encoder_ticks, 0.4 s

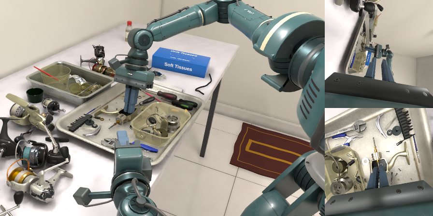R joints 59 100 -76 106 106 -61 -36, 349 -472 37, 19 26 -95, 60 -79 -10, 5. L joints 48 0 -56 66 -57 51 -172, 451 -217 120, -18 -98 0, 0 0 100, 16. Torso joints 288. Camera 620 299 530, -38 -77 -51, -92 39 10
2718,3185,1182,3251,3257,1360,1636,5,2595,2043,1406,2799,1399,2623,93,16,288

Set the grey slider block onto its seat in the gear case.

2713,3205,1164,3273,3252,1415,1624,0,2595,2043,1406,2799,1399,2623,93,16,288
